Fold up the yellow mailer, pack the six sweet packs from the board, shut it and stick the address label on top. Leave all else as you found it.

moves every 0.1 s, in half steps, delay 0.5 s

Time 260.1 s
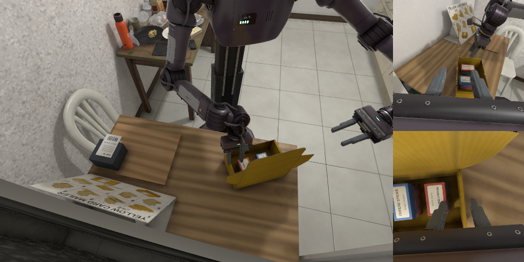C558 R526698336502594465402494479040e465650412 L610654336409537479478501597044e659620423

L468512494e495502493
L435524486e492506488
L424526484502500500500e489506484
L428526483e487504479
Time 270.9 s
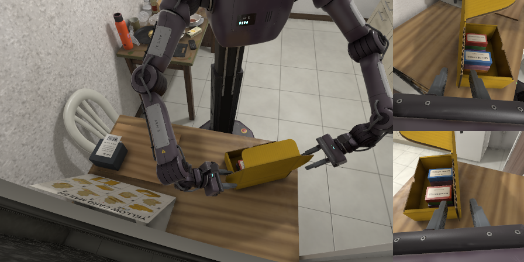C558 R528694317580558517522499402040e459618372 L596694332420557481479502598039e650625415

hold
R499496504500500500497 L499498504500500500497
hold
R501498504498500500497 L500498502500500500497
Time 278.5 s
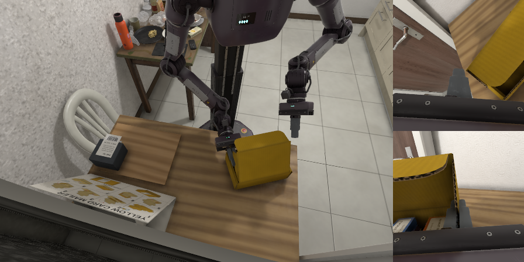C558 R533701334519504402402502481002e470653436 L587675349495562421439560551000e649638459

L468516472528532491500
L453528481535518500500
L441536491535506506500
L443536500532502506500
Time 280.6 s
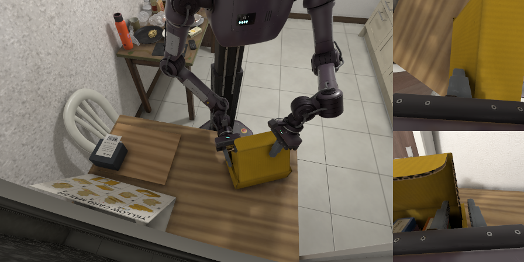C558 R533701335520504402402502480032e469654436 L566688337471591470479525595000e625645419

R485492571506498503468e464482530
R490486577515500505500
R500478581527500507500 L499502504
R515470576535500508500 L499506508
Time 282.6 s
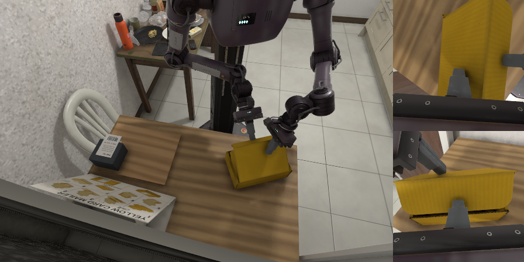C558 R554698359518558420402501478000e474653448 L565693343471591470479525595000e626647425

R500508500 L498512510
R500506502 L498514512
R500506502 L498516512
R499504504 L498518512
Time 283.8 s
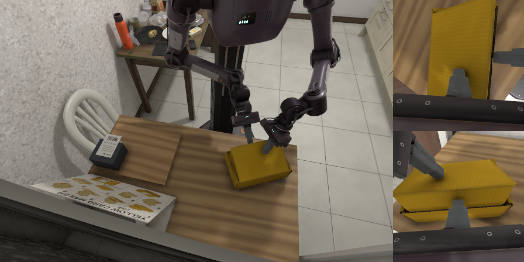C558 R550703363518558420403500478000e470651450 L564701347471591470479525595000e629648430

R387480520492492523500 L499520504
R383480528493494525500 L500518502
R379480531493496527500 L500518502
R377482531493498529500e440420473
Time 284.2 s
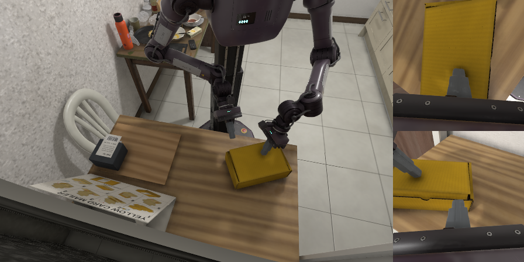C558 R530699366518555419406486469000e453644449 L564706349471591470479525595000e629648432

R377484531495500530500 L502502502
R377484529495500528500 L504486499
R375482531495498528500 L511470496
R376484533497496530500 L518460493500496500500
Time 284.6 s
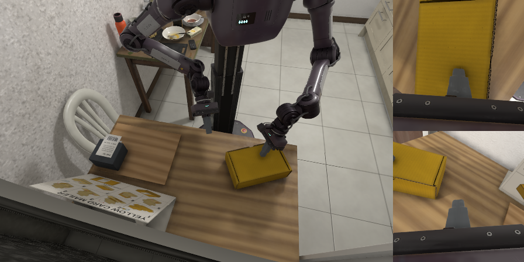C558 R504695370514554417412468464000e432627447 L564710349471591470479525595000e630648433

R378490535500496533530 L527458495498490500500
R378496533506492536500 L546456492494474499500
R379500531512488537500 L565456491492458497500
R378504533513488539500 L571454488491452496500
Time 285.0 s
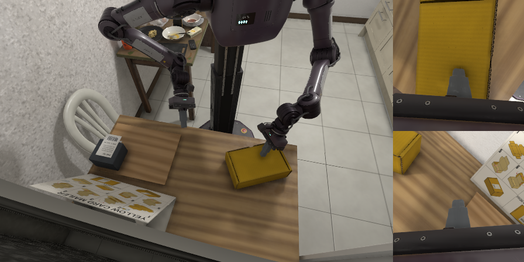C558 R473691378504552415424447464000e418604437 L564707348471591470479525595000e630648432

R376504533513488539500 L573454487491454496500
R374504533513488539500e502470464 L575452489491454494500
R374502533513488539500e503474482 L565458491492458497500e499502516
R376504535515488539500 L535476496494476497500e497506508
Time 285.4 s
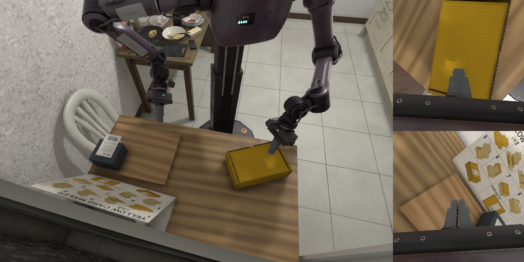C558 R446689384497556417442431456016e415589423 L574698346479590462462528588000e633648435

R385502532514490537500 L512494502498494498500e498504502
R435500521508494522500
hold
hold
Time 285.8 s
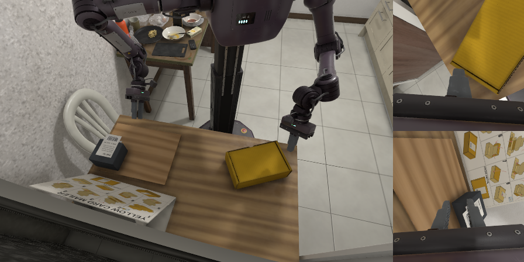C558 R421690390489562423468424444030e416582415 L589688343496588452436535568000e635647441

R504498503
hold
hold
R500500500 L502498502
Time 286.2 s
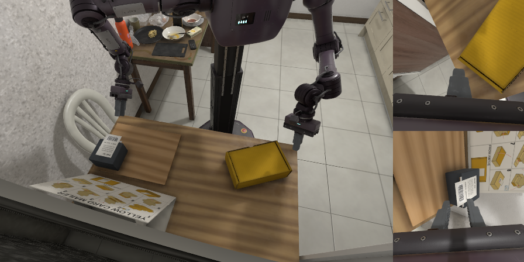C558 R405691394482565426485424437030e416581414 L590687343499587452434536566000e635648441

hold
hold
hold
R490522490477500506500
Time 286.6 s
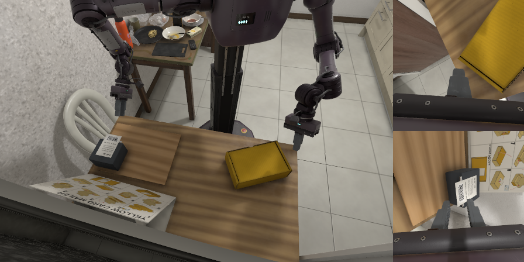C558 R405691394482565426484424437030e416581414 L590687343499587452434536566000e635647441

R480546478456500510500
R477550480451500512500e514628624 L499498504
R475542481453500512500e538624618
R476536486459502511500e557620600
R485528479474502508500e552592560
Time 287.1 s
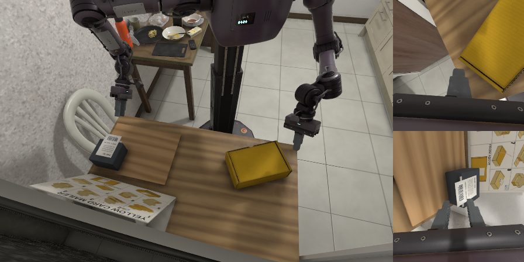C558 R405691394482565426484424437030e416581414 L591687343499587452434536566000e635647441

R490518474487500504500e536554529
R491512470493500503500e522528512
R491510470e511514504
R491506470e504506501
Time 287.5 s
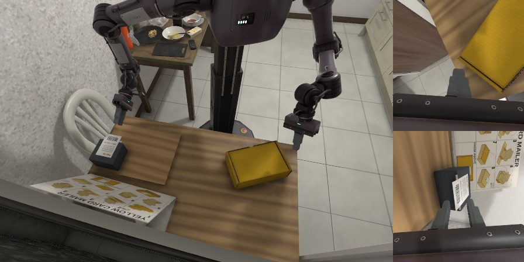C558 R399702388478531407492405470030e423613444 L590687343499587451435536566000e635648441

R492504474500500500470e504504501
R497502485e504502501
hold
hold
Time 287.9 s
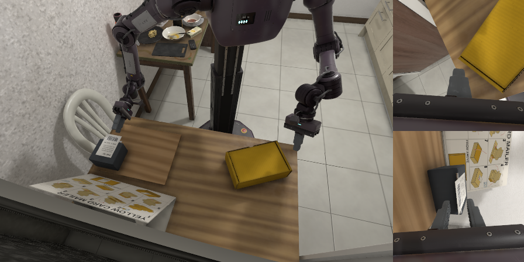C558 R397706383477521405495402480030e428621447 L591687343499588452434536566000e635647441

hold
R502498502500500500500
hold
hold
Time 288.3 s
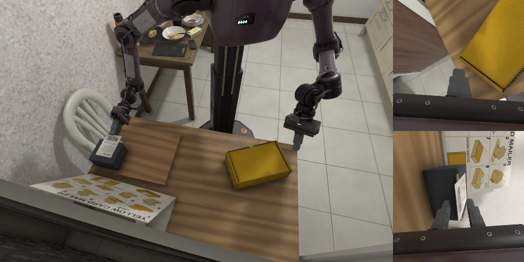C558 R395707377477521405495402480030e429622448 L590687343499587452434536566000e635648441

hold
hold
R501506504
R503496505502500498500
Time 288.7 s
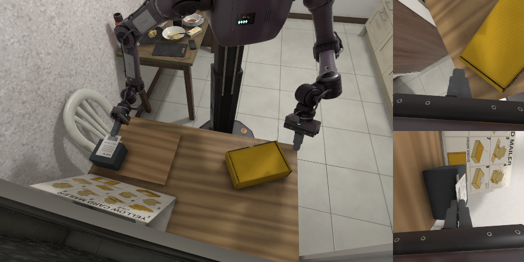C558 R395707377476520405495402480001e429622448 L591687343499587452434536567000e635647441

R503484507498500500500
R503474509496500501500e494484513
R504470511496500501500e493482517
R506462513494500501500e493478517
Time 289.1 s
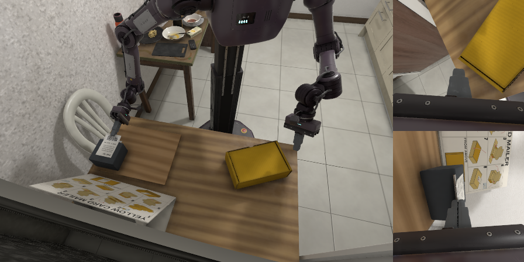C558 R395706377476519405495402482000e429622448 L591687343499587452434536567000e635647441

R504456513491500503500e493476515
R504454513491500503500e494472521
R504456513494500501500e492472521
R505472509496500501500
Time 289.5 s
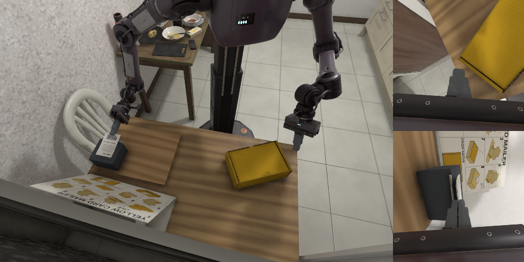C558 R395703378476517404496402483000e428619450 L590687343499588452434536566000e635648441

hold
hold
hold
R551498485500492500500e504496513
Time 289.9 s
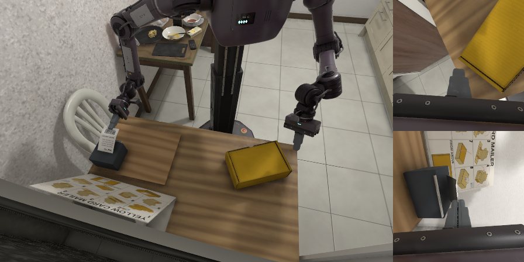C558 R396695380476513404497401488000e426615453 L591687343499587452434536567000e635648441

R601496467500484500500e503492517
R621492459500482500500e497494504
R623494459500480500500e494498487
R623496459500480500500
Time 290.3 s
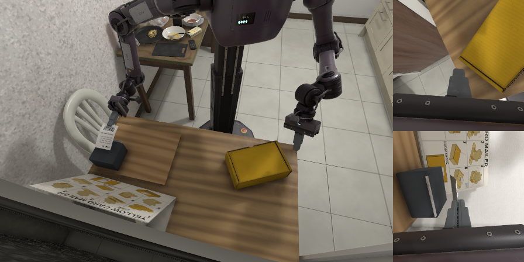C558 R396692381476511404497401490000e426613455 L591687343499587452434536566000e635648441

R621496459500480500500
R621496459500478500500
R621494461500478500500
R622496463500480500500
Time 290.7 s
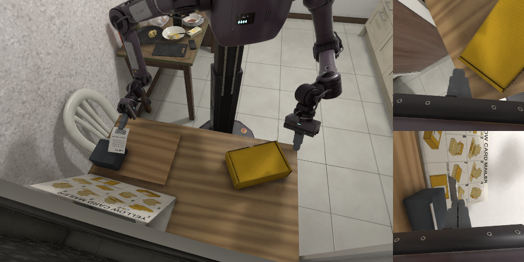C558 R413691374485511402498401489000e426611456 L591687343499587452434536566000e635648441

R624498467500482500500
R626498476500486500500
R629500484500490500500
R628500490500494500500
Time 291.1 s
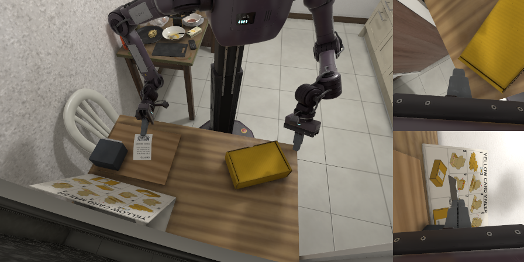C558 R443690364501511401500401489000e425614451 L590687343499587452435536567000e635647441

R629500494500496500500
R629500496500496500500
R629502496500494500500
R627502496e560558492
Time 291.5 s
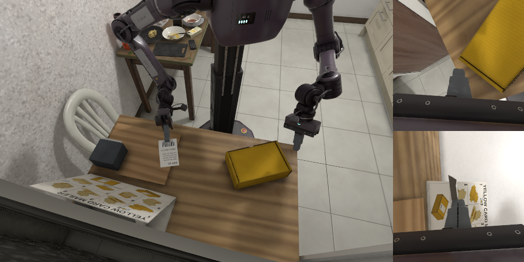C558 R466690357512511401501401489000e428619450 L591687343499587452434536566000e635647441

R625500496500496500500
R625500496500496500500
R627502496500494500500 L492500501502504502500
R626502498 L455512500513522508500
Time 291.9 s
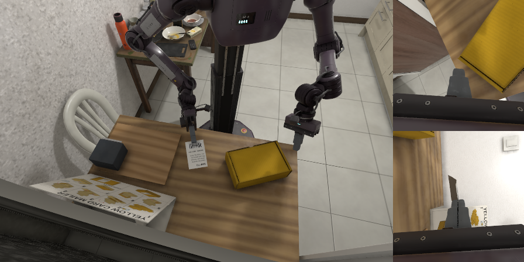C558 R495690355515511402502401489000e438632451 L591687343499587452434536566000e635647441

R622502497500496498500 L415522497524542514500
R602508496500496498500 L393528495530552515500e415506408
R578520496 L389526497530552515500e463474388
R549538501502498500500 L405526499528548513500e504450385
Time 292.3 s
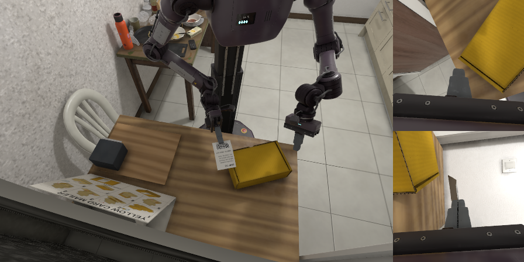C558 R523691354517511402502401490000e454644450 L591687343499587452434536566000e635648441

R522550504 L431530502525540508500e508444398
R505546505506498501500 L461542503517522497500e501456427
R501536504510500502500 L479554504509506485500e496470455
R497530504510500502500 L491550503503500484500e490484474
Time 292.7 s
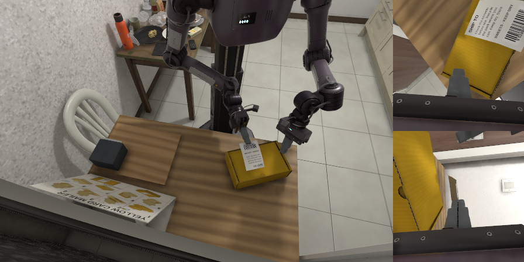C558 R549692353520510403502401490000e473652448 L575692342479593468453519586000e620651429

R497526504510500502500 L498538502502500488500
R498518502 L502530502
L500520500
R500498500500500500500 L502512500
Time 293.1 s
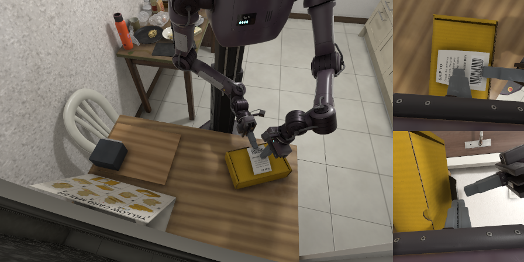C558 R556701352521513403503401488000e482654446 L559699341469595493479501598000e620641408

hold
hold
R500490500498500500516 L502510502
R500486500 L502512502
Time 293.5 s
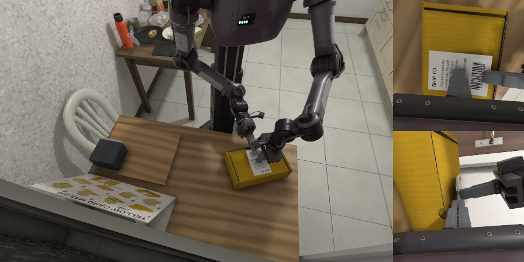C558 R556708353521519404504402481000e483655446 L558709342478597495479500598000e618639405

hold
R499490504
R497490516
R494496532
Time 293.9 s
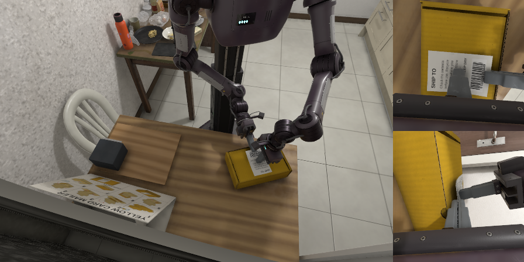C558 R556708353521520404504402480000e483655446 L558709342478597495479500598000e618639405

R492500543
R486500542
R472498521
R457496504
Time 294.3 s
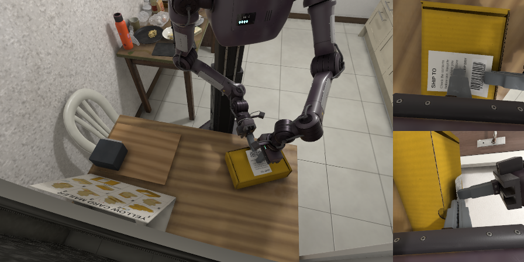C558 R556706352521520404504402480008e483654446 L558710342478597495479500598000e618639405

R443496492
R440498483
R459502468
R481508460 L502508502500500500540
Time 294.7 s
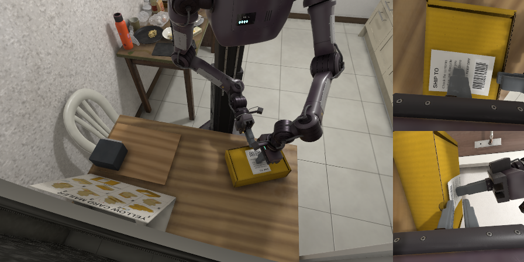C558 R554705360521520404504402481016e479653451 L558710342478597495479500598000e618639405

R495516473 L502508502500500500540
R497520493 L502508502500498500540
R500514502 L502508502500498500540
L502508502500500500540
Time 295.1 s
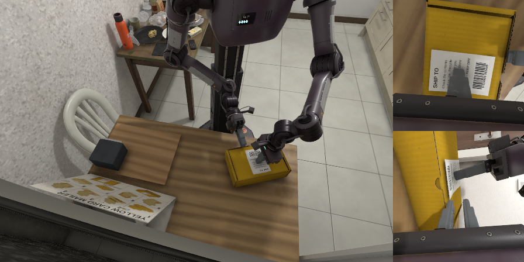C558 R542705357521520404504402481016e470651450 L558710342478597495479500598000e618639405

L505508497500500500540
L503508494500500500540
L503510494502498500540
L503510496502498500531
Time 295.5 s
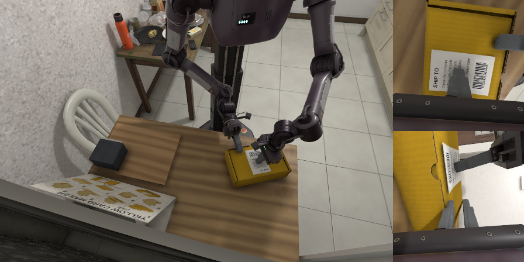C558 R541707352521519404504402482015e471652447 L558710341478597495479500598000e618639405

L503512496
hold
hold
R491488515510500502500 L502492498
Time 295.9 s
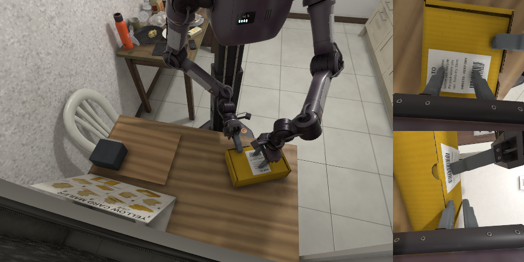C558 R541707352521518404503402483014e471652447 L558710342478597494479501598057e618639405

R479464529517500505500 L502470500
R462448532519500505500 L504450503e512484488
R446448531520500503524 L512446512498502500472e529476487
R426452529524500504500 L541454519494500499500e561472499
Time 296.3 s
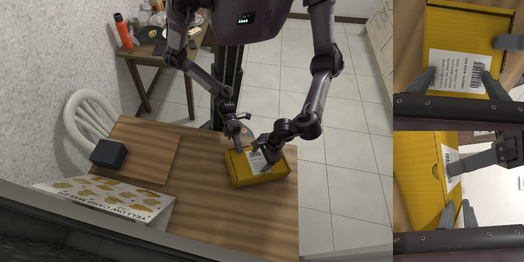C558 R541707352521518404503402483015e471652447 L558710342478597494478502598087e618639405

R410454525527500507500 L571460525490500498500e591466514
R403454519527500507500 L587464528488500498500e605454525
R409456518525500507500 L591464526488500498500e606442531
R445474511516500503500 L592464529488500498500e601436538
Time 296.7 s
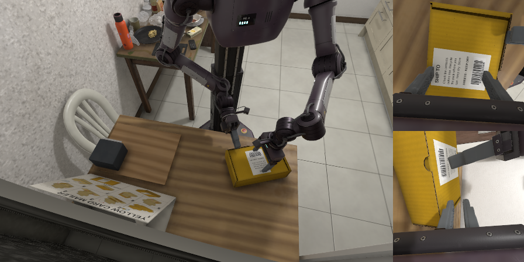C558 R534699356520530407506405471016e457646452 L559703341478597494478501598088e622636403

R481492503 L592464531488502498500e588446552
R498498502 L592464531488500498500
L587466528488500498500
L554478518492500499500
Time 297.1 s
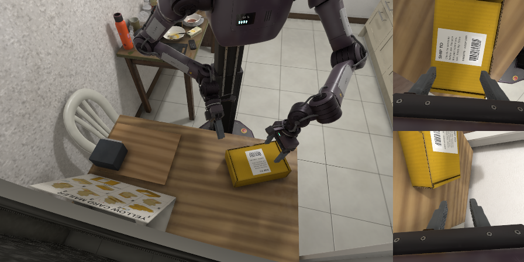C558 R517690361519547414510412454040e440634452 L572695346480597487478508597072e638630407

hold
hold
hold
hold
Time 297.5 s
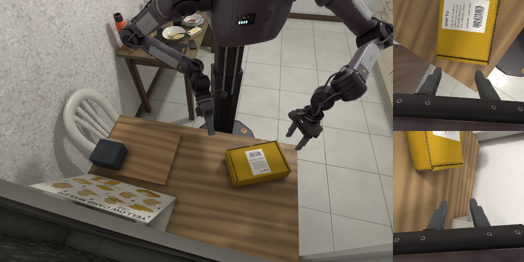C558 R510687363519553417511415448040e432626450 L595686353482596477479519596060e661616423

hold
hold
hold
hold
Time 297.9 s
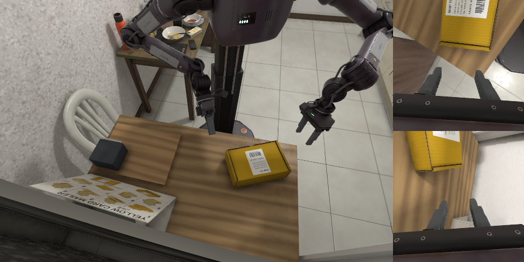C558 R510687363519553417511415448040e432626450 L599684354482595475479521595060e662615424

hold
hold
hold
hold
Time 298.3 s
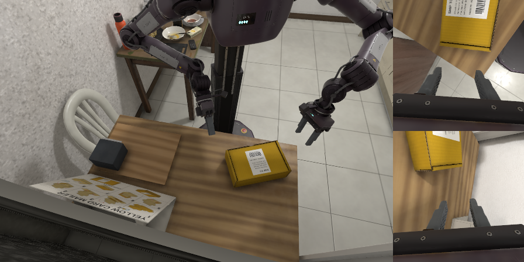C558 R510687363519553417511415448040e432626450 L599684354482595475479521595060e662615424

hold
hold
hold
hold
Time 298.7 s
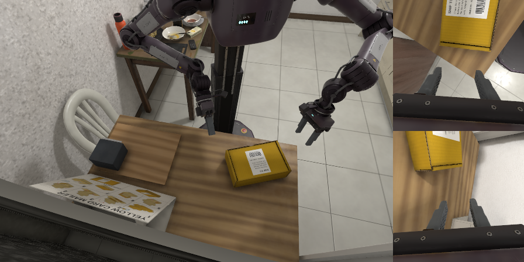C558 R510687362519553417511415448040e432626450 L599684354482595475479521595060e662615424

hold
hold
hold
hold
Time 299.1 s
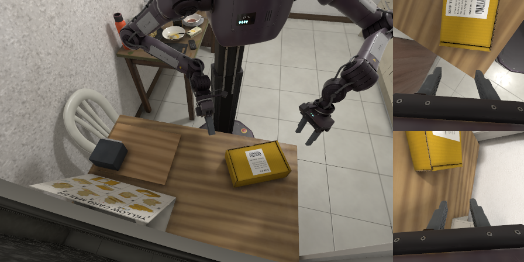C558 R510687363519553417511415448040e432626450 L599684354482595475479521595060e662615424

hold
hold
hold
hold
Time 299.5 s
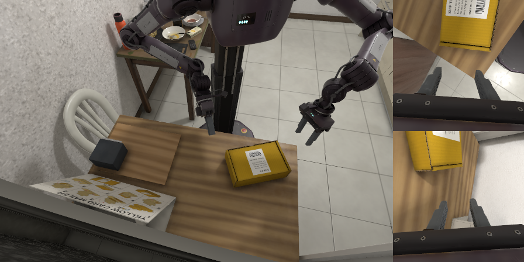C558 R510687363519553417511415448040e432626450 L599684354482595475479521595060e662615424

done
